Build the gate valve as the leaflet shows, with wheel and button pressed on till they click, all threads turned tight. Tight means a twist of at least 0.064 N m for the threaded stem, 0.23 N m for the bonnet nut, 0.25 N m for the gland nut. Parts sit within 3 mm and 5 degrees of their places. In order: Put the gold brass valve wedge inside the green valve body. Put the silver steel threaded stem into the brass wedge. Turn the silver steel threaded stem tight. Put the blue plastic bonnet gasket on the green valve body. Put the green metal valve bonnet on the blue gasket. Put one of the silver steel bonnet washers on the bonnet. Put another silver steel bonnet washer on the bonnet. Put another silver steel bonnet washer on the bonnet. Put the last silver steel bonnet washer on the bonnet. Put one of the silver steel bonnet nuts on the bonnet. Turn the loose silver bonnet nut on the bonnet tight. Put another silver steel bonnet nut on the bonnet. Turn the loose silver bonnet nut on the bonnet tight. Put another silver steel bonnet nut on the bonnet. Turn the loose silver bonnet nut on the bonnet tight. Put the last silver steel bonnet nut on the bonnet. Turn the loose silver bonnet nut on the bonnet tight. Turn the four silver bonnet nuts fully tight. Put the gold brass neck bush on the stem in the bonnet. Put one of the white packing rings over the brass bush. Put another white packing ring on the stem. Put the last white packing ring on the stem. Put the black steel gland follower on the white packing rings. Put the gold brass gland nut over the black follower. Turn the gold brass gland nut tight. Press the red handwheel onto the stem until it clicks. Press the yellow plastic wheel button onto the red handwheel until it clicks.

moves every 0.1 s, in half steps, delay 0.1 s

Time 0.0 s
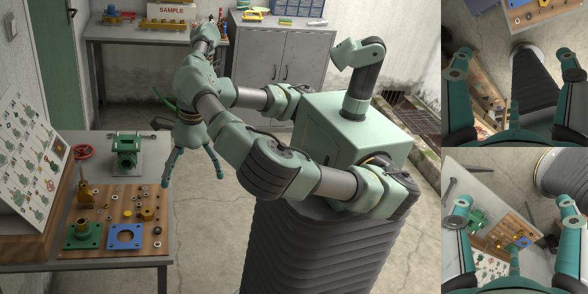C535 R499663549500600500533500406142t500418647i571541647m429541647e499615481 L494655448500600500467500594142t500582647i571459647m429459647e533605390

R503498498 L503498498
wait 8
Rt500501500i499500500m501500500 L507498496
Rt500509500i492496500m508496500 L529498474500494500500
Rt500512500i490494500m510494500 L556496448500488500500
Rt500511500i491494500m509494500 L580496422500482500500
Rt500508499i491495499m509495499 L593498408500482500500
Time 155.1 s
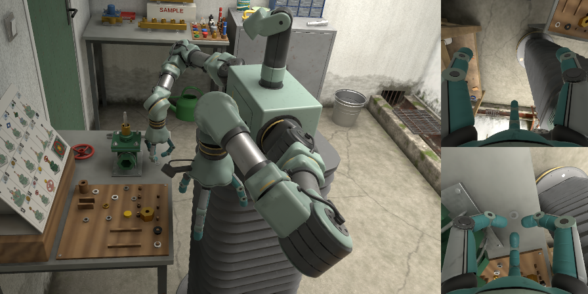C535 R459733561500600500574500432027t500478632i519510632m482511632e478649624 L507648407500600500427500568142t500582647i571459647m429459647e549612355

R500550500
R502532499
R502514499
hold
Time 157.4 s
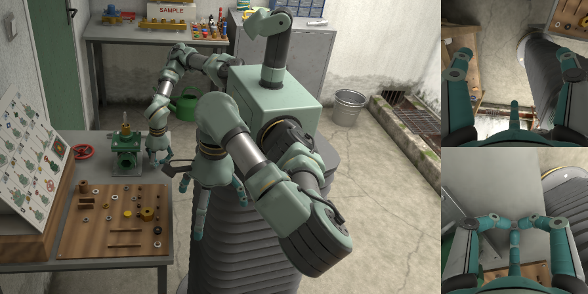C535 R459741561500600500574500432014t500485633i513507633m488507633e476652622 L507648407500600500427500568142t500582647i571459647m429459647e549612355

Rt500502497i495497496m504497496
Rt500503498
Rt500504498m505498497
hold
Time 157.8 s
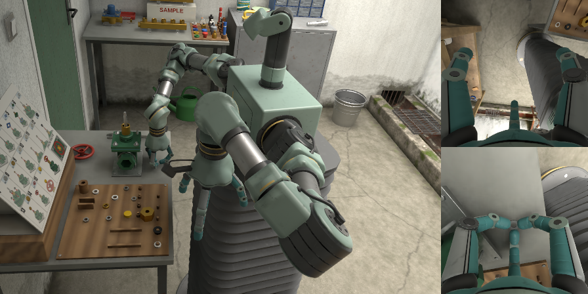C535 R459741561500600500574500432014t500484632i513507632m488507632e476652622 L507648407500600500427500568142t500582647i571459647m429459647e549612355

R500500500
hold
hold
hold
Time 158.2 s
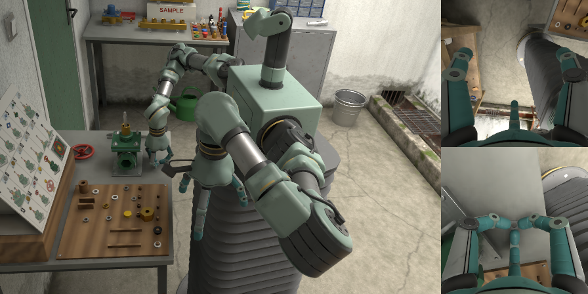C535 R459741561500600500573500432014t500484632i513507633m488507632e476652622 L508648407500600500427500568142t500582647i571459647m429459647e549612355

hold
R503494501
R503490501
R503484501
R502478499
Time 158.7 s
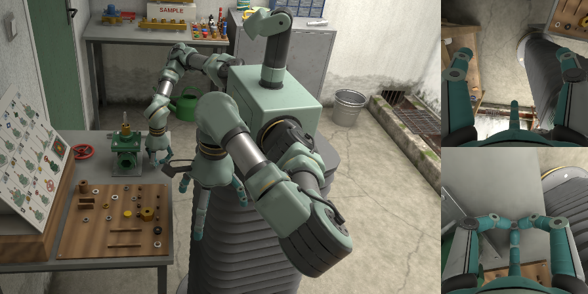C535 R459741561500600500574500432014t500484632i513507633m488507632e477651622 L507648407500600500427500568142t500582647i571459647m429459647e549612355

R502466499
R502460499
R502468499
R503482501
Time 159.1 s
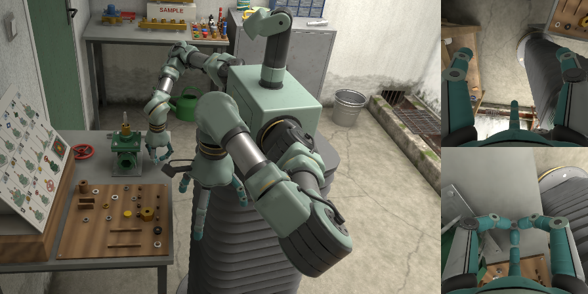C535 R459735561500600500574500432014t500484632i513507633m488507632e478649623 L507648407500600500427500568142t500582647i571459647m429459647e549612355

hold
hold
hold
R498470504500486500500
R492440507500472500500
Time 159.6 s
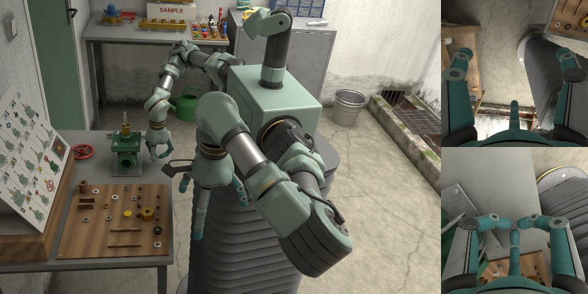C535 R459734561500600500574500432014t500484632i513507633m488507632e478649623 L507648407500600500427500568142t500582647i571459647m429459647e549612355

R488410511500460500500
R486396515500458500500
R478392522500458500500
R467396530500458500500
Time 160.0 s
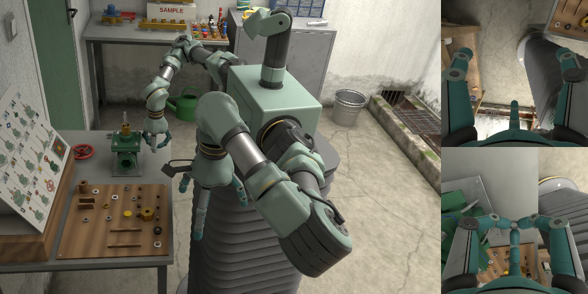C535 R457719563500600500587500451014t500484632i513507633m488507632e482641627 L507648407500600500427500568142t500582647i571459647m429459647e549612355

R452412541500458500500m504496497
R441432547500460500500
R435464535500464500500
R438492512500470500500
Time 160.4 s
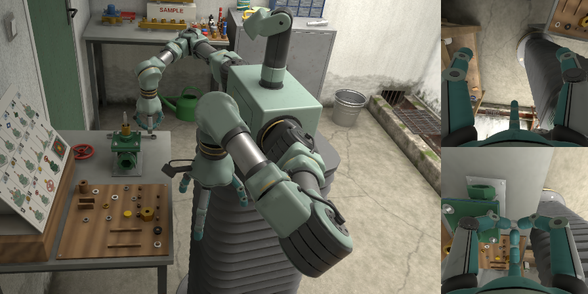C535 R449705569500600500596500472014t500484632i513507632m488507632e485637629 L508648407500600500427500568142t500582647i571459647m429459647e549612355

R452518493500480500500
R470532483
R488526486
hold
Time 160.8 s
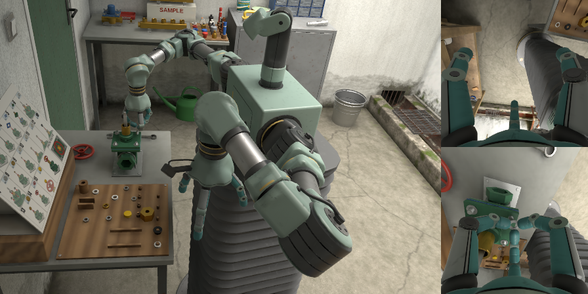C535 R439707569500600500599500486014t500484633i513507632m488507632e480639626 L507648407500600500427500568142t500582647i571459647m429459647e549612355

hold
hold
hold
hold
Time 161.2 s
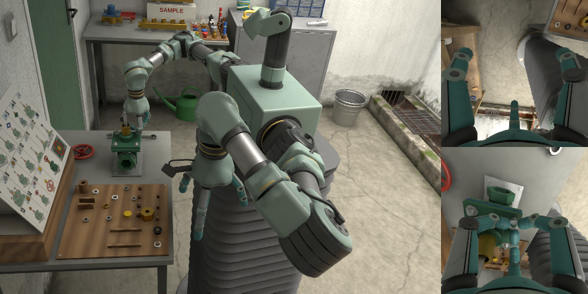C535 R439708569500600500599500486014t500484633i513507632m488507632e480639626 L508648407500600500427500568142t500582647i571459647m429459647e549612355

R502500499
R502502499
R502506499
R502508499
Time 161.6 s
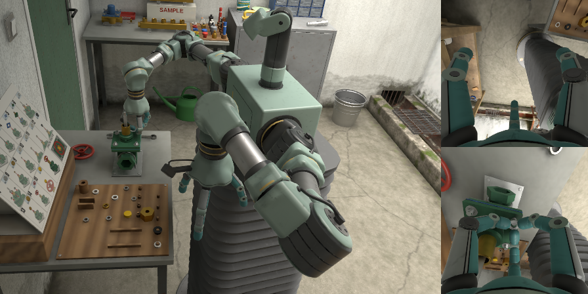C535 R439709569500600500599500486014t500484633i513507632m488507632e480639626 L507648407500600500427500568142t500582647i571459647m429459647e549612355

R502510499
R503510501
R501510502
R501508502
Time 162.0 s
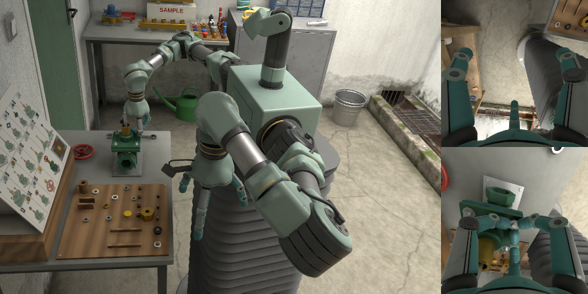C535 R439711569500600500599500486014t500484633i513507632m488507632e479640625 L507648407500600500427500568142t500582647i571459647m429459647e549612355

hold
R502502499
hold
hold
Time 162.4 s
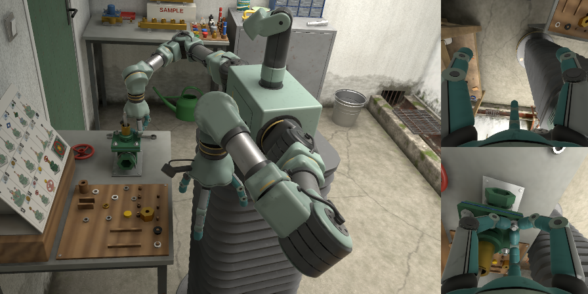C535 R439712569500600500599500485014t500484633i513507632m488507632e479640625 L507648407500600500427500568142t500582647i571459647m429459647e549612355

hold
Re495492498
hold
Re492480498
hold
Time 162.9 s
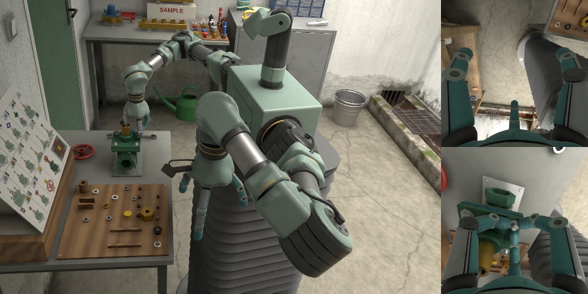C535 R439712569500600500599500486014t500484632i513507632m488507632e479639625 L507648407500600500427500568142t500582647i571459647m429459647e549612355

Re494474497
Re494476497
Re490472494 Le498502501
Re490468494
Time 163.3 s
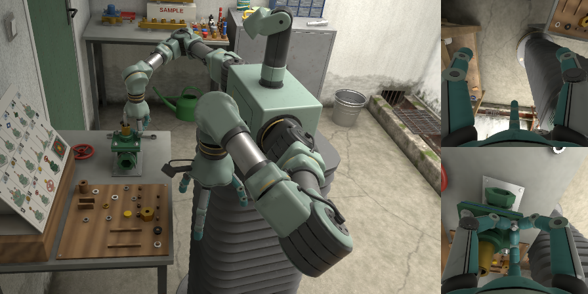C535 R439712569500600500599500486014t500484632i513507632m488507632e478636625 L507648407500600500427500568142t500582647i571459647m429459647e549612355

Re489464493 Le498500501
Re488468491
Re491474492
Re492472493
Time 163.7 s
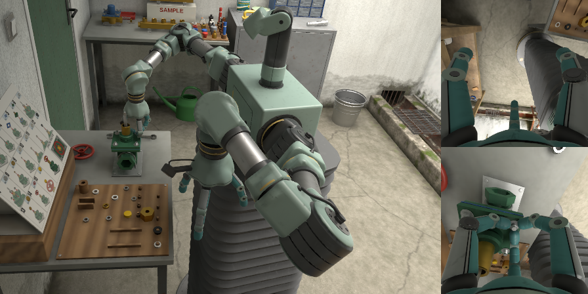C535 R439712569500600500599500486014t500484632i513507632m488507632e477630624 L508648407500600500427500568142t500582647i571459647m429459647e549612355

Re487468489
Re486462487
Re486464487
hold
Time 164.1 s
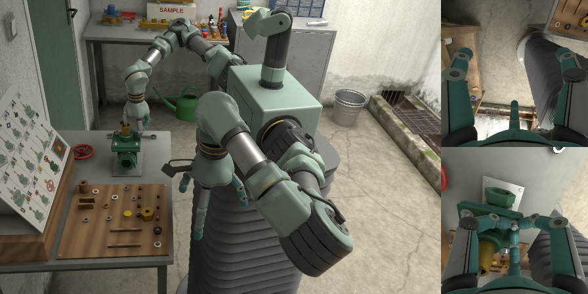C535 R439712569500600500599500485014t500484632i513507632m488507632e475624622 L507648407500600500427500568142t500582647i571459647m429459647e549612355

hold
hold
hold
Rt500502499i497499499m502498499
Rt500500499i500499500m501500500
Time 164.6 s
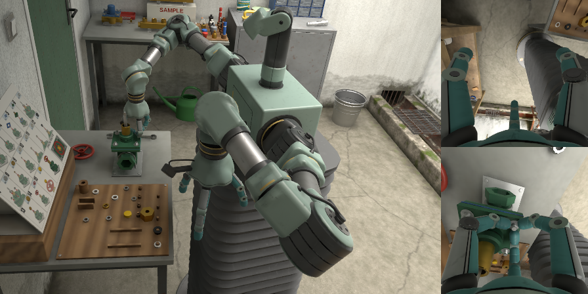C535 R439712569500600500599500485014t500484632i513507632m488507632e475623622 L507648407500600500427500568142t500582647i571459647m429459647e549612355

Rt500498500i501501500m499501500
Rt500497500i503502500m497502500
Rt500496500i504502500m496502500
Rt500497500
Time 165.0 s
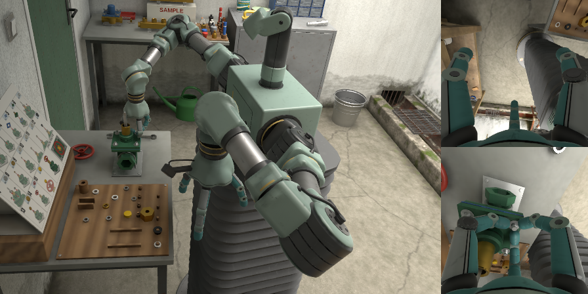C535 R439712569500600500599500486018t500482632i515508632m486508632e475623622 L507648407500600500427500568142t500582647i571459647m429459647e549612355

Ri503502500
hold
R506480503m499501500
R511452512m499501500e531512522
R528428514500498500500t500499500i501500500m498501500e548524532
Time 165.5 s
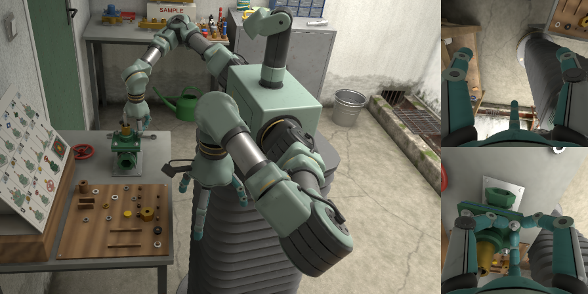C535 R439712569500600500599500485023t500480632i517510632m484509632e475623622 L507648407500600500427500568142t500582647i571459647m429459647e549612355

R553420512500492500500m498501500e558540538
R573426491500484500500e546530529
R580442459500478500500e509516508
R565458424500472500500
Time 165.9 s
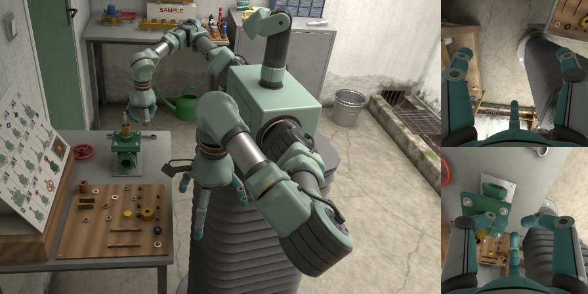C535 R448697570499600499600501491025t500479632i518510632m482510632e486630629 L508648407500600500427500568142t500582647i571459647m429459647e549612355

R539474398502470499500
R508492385502470499500
R485512384499472498500
R473534391499472498500
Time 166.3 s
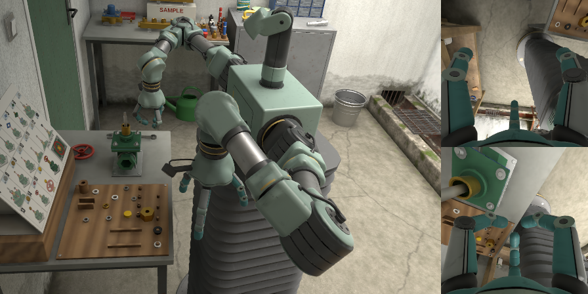C535 R454693555499600500600501507026t500479632i518510632m482511632e474624621 L507648407500600500427500568142t500582647i571459647m429459647e549612355

R464554403497472499500e403496401
R461570414498470501500
R457580423498470501500
R457584428498470501500
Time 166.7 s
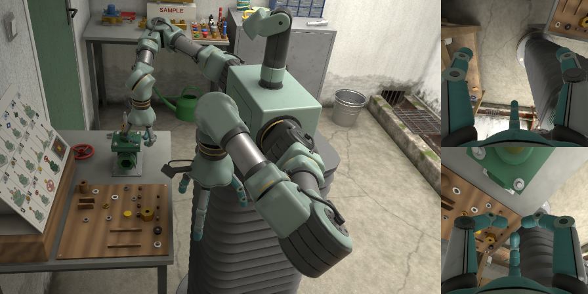C535 R447704534500600500596500527026t500479632i518510632m482511632e452624599 L507648406500600500427500568142t500582647i571459647m429459647e549612355

R456586431498472501500
R460584438498472501500
R465578446498472501500
R476570461498476501500
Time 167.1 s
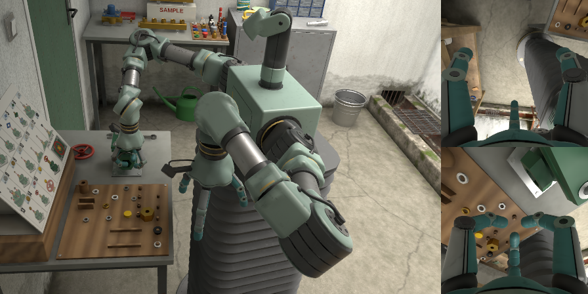C535 R439720522501600500590499544026t500479632i518510632m482511632e443632584 L507648406500600500427500568142t500582647i571459647m429459647e549612355

R484560477499482503500
R494544490
hold
R501506502
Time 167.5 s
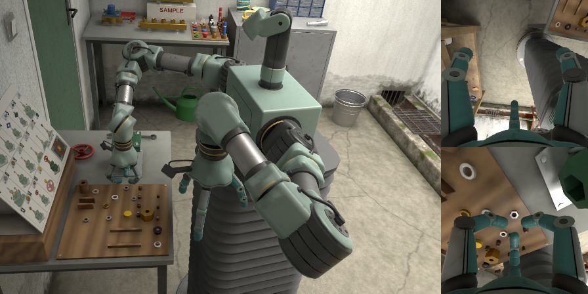C535 R437730517500600500585500553026t500479632i518510632m482511632e441638579 L508648406500600500427500568142t500582647i571459647m429459647e549612355

hold
R501498502
hold
R503512501
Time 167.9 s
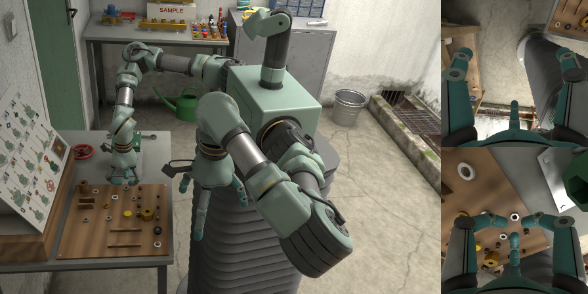C535 R436731518500600500585500553026t500479632i518510632m482511632e441638580 L508648406500600500427500568142t500582647i571459647m429459647e549612355

R503536501e497522486
R504550502
R501542502
R502526503
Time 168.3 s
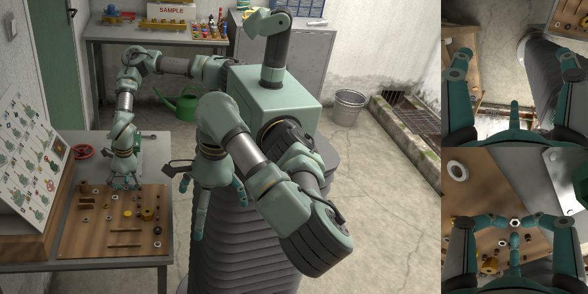C535 R437738517500600500585500553026t500479632i518510632m482511632e441642578 L507648406500600500427500568142t500582647i571459647m429459647e549612355

R501510502
hold
hold
Rt500505500i496498500m504498500
hold
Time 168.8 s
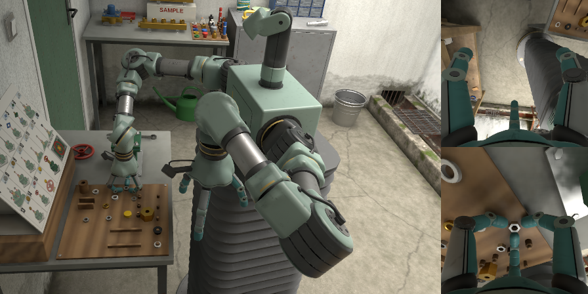C535 R437739518500600500585500553026t500479632i518510632m482511632e441643578 L508648406500600500427500568142t500582647i571459647m429459647e549612355

Ri496498500m504498500
Rt500504500i496498500m504497500
Ri496498500m504497500
Rt500503500i496498500
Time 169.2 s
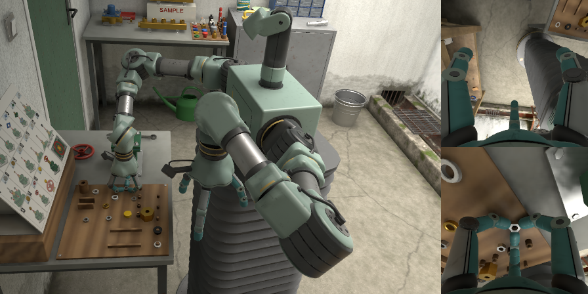C535 R437739518500600500585500553015t500485632i514508632m486508632e441643578 L507648406500600500427500568142t500582647i571459647m429459647e549612355

Rt500500499i498499498m502499498
Rt500503497i494497495m506497495
Rt500506495i490495492m510494492
Rt500507495
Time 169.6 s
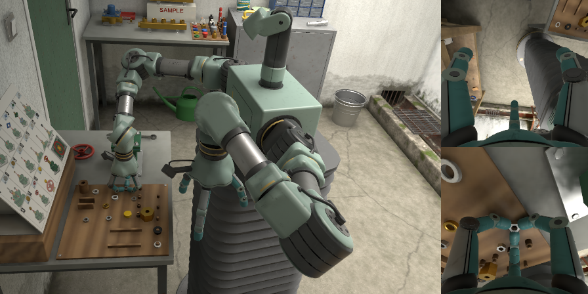C535 R437739518500600500585500553013t500485632i512507631m488507631e441643578 L507648406500600500427500568142t500582647i571459647m429459647e549612355

R503494501t500506496i491495494m509495494
R503486501
R501472502
R501456502
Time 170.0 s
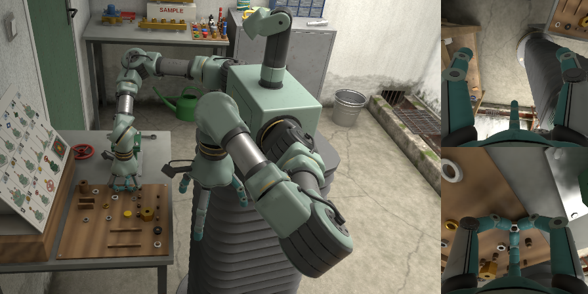C535 R437738518500600500585500553012t500486631i512507631m488507631e441642578 L508648406500600500427500568142t500582647i571459647m429459647e549612355

R501454502
R503468501
hold
hold
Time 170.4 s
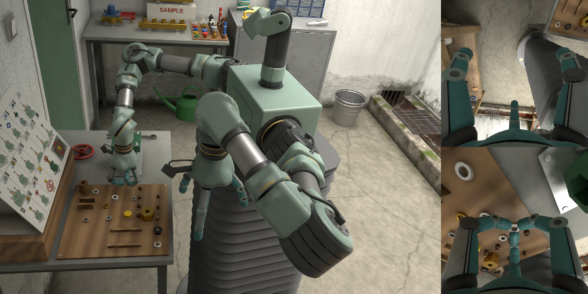C535 R437732518500600500585501553012t500486631i512507631m488507631e441639579 L508648406500600500427500568142t500582647i571459647m429459647e549612355

hold
R518478520500514500500
R535456538500530500500
R553436557500542500500
R561426564499544498500
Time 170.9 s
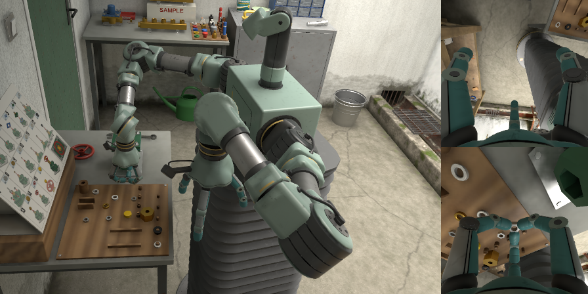C535 R440727521500600500590500543012t500486631i512507631m488507631e444636586 L507648406500600500427500568142t500582647i571459647m429459647e549612355

R566422568499544498500e546462582
R565422571500542500500
R563424575502542499500
R554426580502542499500
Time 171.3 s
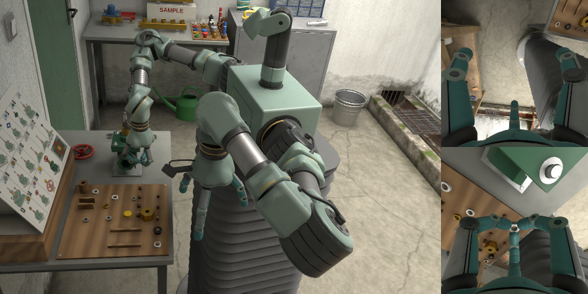C535 R451714534499600499598501518012t500486631i512507631m488507631e453630602 L508648407500600500427500568142t500582647i571459647m429459647e549612355

R537432589501544497500
R516442601499544498500
R487460606500544500500
R464476607502542499500
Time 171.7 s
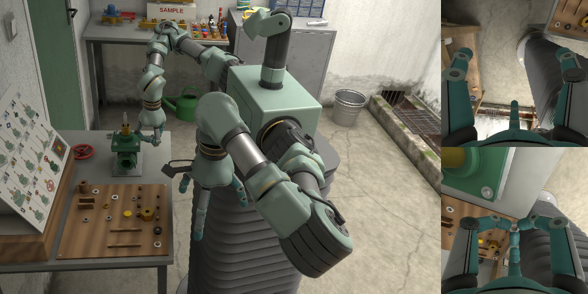C535 R457703547500600499600500494012t500486631i512507631m488507631e466628616 L507648406500600500427500568142t500582647i571459647m429459647e549612355

R446490604502542499500
R439498596502542499500
R435512569502538499500
R438524537503530501500
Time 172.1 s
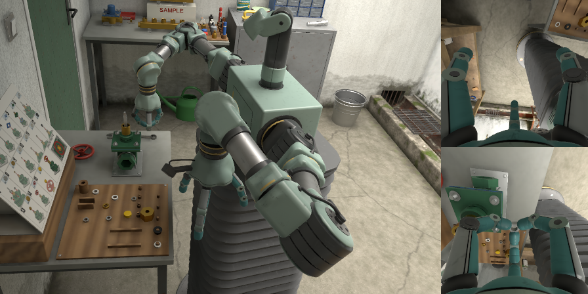C535 R447701568500600499594499465012t500486631i512507631m488507631e484632628 L507648407500600500427500568142t500582647i571459647m429459647e549612355

R453536506501520502500e469492481
R471538489
R488526486
Ri492494494
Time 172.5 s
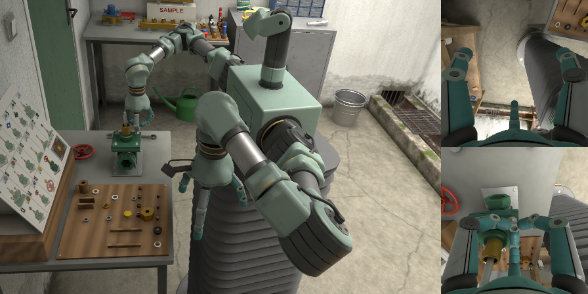C535 R439707570500600499589500454012t500486631i512507631m488507631e479631625 L507648407500600500427500568142t500582647i571459647m429459647e549612355

hold
hold
hold
R502498499
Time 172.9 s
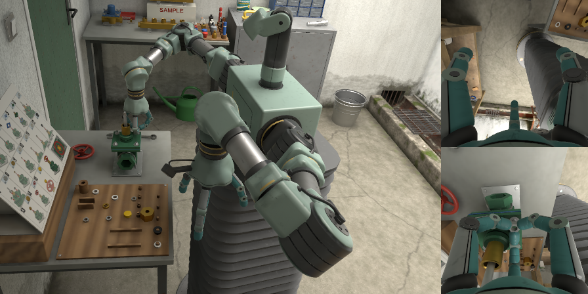C535 R439708569500600499589500454012t500486631i513506631m488507631e479631625 L508648407500600500427500568142t500582647i571459647m429459647e549612355

hold
R501500497
R502504499
R502508499
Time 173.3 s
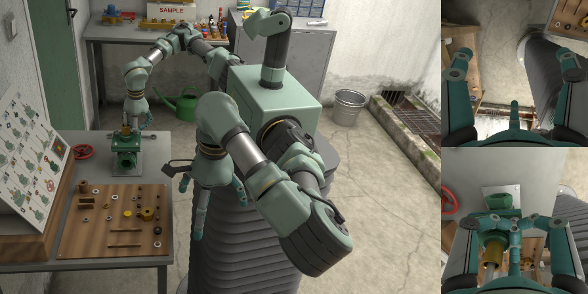C535 R439709569500600499589500454012t500486631i513506631m488507631e478631625 L507648407500600500427500568142t500582647i571459647m429459647e549612355

R503510501
R503510501
hold
hold
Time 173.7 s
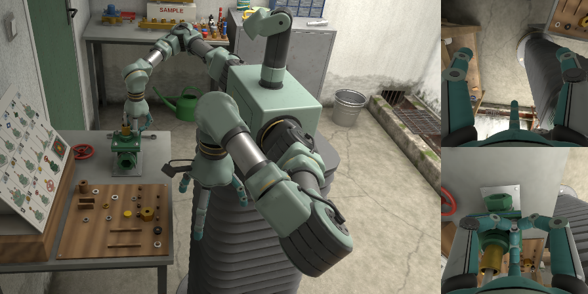C535 R439711569500600499589500454012t500486631i513506631m488507631e478632625 L508648407500600500427500568142t500582647i571459647m429459647e549612355

hold
R500502500t500504498i494496496m507496496
Rt500501500i498499499m502499499
Rt500499500i501500500m499500500
Rt500498500i502501500m498501500
Rt500497500i502501500m497501500
Rm498501500
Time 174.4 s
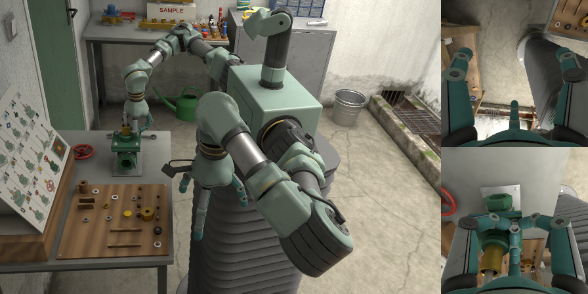C535 R439711569500600499589500454016t500484631i515507631m487508631e478632624 L507648407500600500427500568142t500582647i571459647m429459647e549612355

hold
hold
R504496500500498500500
R503496501498488504500
R503498501494476506500t500499500i501501500m499501500
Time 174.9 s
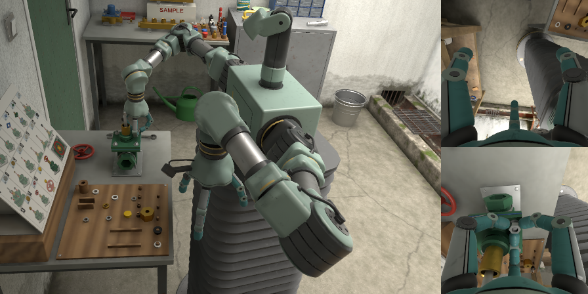C535 R439711569500600499589500455019t500482631i515508631m485508631e478632624 L507648407500600500427500568142t500582647i571459647m429459647e549612355

R503498501492468509500t500499501i501501501m499501501
R503498501492464509500i501502501m498501501
R503498501492464509500t500499501
R499498498492466509500
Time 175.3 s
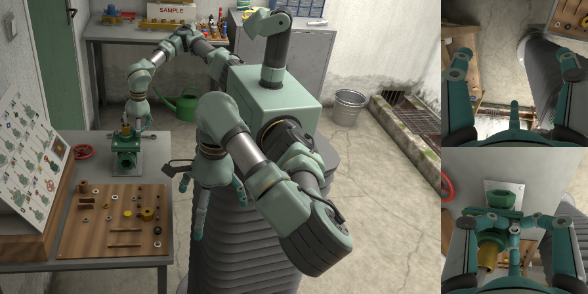C535 R438711569495600493597503476022t500481632i516509632m484509632e482633627 L508648407500600500427500568142t500582647i571459647m429459647e549612355

R482498492495478507500
R468498484
R487496473
R518498467
